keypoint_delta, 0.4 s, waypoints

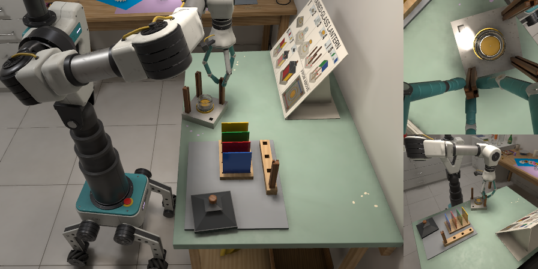R 38 728 939, 0 100 -4, -31 3 95, 16, tips 0 -15 199, 12 7 198, -12 7 198. Base. Camera 1705, -3 72 69, 100 4 0

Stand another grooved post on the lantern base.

R501490500501500495498501504t500499500i502501500m498501500 B500500500
